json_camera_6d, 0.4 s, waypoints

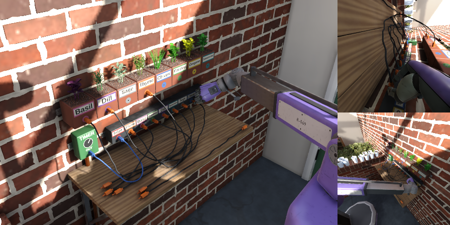R 138 -52 1582, -51 28 81, -73 35 -58, 0, tips 15 39 122, 16 61 122, 7 33 70, -8 29 64, -17 31 57. Base. Camera 878, 0 -85 -53
{"arm": {"position": [0.138, -0.052, 1.582], "rotation": [0.451, 0.892, -0.027, -0.732, 0.352, -0.583], "gripper": 0.000, "thumb": [0.015, 0.039, 0.122], "index": [0.016, 0.061, 0.122], "middle": [0.007, 0.033, 0.070], "ring": [-0.008, 0.029, 0.064], "little": [-0.017, 0.031, 0.057]}, "base": [0.000, 0.000, 0.000]}

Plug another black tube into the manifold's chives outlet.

{"arm": {"position": [0.133, -0.055, 1.587], "rotation": [0.451, 0.892, -0.027, -0.732, 0.352, -0.583], "gripper": 0.000, "thumb": [0.020, 0.070, 0.105], "index": [0.022, 0.030, 0.109], "middle": [0.007, 0.032, 0.071], "ring": [-0.008, 0.029, 0.063], "little": [-0.016, 0.031, 0.058]}, "base": [0.000, 0.000, 0.000]}
